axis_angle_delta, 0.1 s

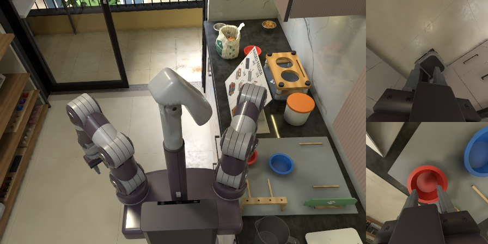R 315 -315 81, 10 -8 -99, -64 -77 0, 50. L 242 367 110, 0 0 -100, 64 -77 0, 36. Base. Camera -467 -30 1260, 64 1 -77, -3 -100 -4

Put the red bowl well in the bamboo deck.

right position: 0.2 -0.3 -2.0
left position: 0.0 0.0 0.0; rotation: 0.93 0.35 0.08 0.1
base: 0.0 0.0 0.0
